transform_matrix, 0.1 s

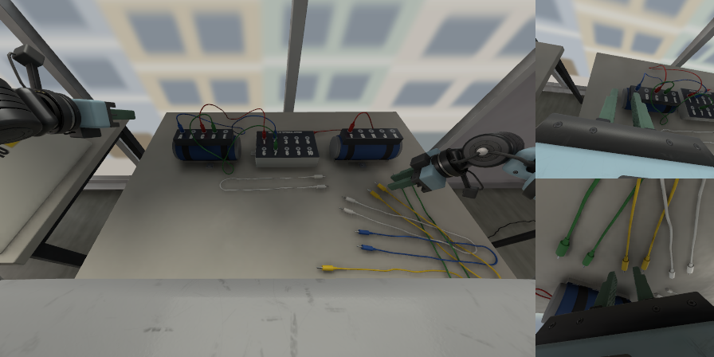R 500 -393 851, 24 33 -91, -82 58 0, 29. L 563 350 1046, 81 -8 -58, -9 -100 0, 25. Base. Head 0 54. Camera 186 0 1304, 59 0 -81, 0 -100 0
right matrix: -0.525 -0.816 0.240 0.500 -0.746 0.578 0.332 -0.393 -0.410 -0.005 -0.912 0.851; gripper: 0.029
left matrix: 0.579 -0.093 0.810 0.563 -0.050 -0.996 -0.079 0.350 0.814 0.005 -0.582 1.046; gripper: 0.025
base: 0.000 0.000 0.000
head: -0.001 0.944

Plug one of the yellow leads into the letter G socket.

right matrix: -0.499 -0.813 0.300 0.502 -0.706 0.582 0.403 -0.389 -0.502 -0.011 -0.865 0.831
left matrix: 0.579 -0.093 0.810 0.563 -0.050 -0.996 -0.078 0.350 0.814 0.005 -0.581 1.046
